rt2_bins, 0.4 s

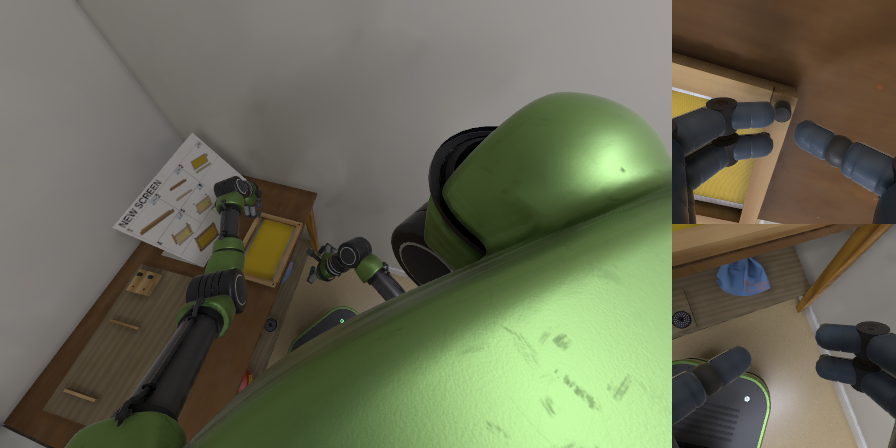R 334 -141 876, 58 3 -82, 33 -92 20, 40, tips 0 -29 130, 12 28 130, -12 28 131. L 672 -74 850, -2 2 -100, 73 -68 -3, 12, tips 0 15 129, 12 -14 130, -12 -14 131. Base. Head -37 62. Camera 84 -40 1653, 37 -28 -88, -60 -80 0

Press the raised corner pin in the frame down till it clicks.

0 128 128 128 128 128 128 174 128 128 128 128 128 128 128 128 128 129 127 122 128 128 128 255 128 124 128 128 132 128 128 132 128 128 128 128 128 128
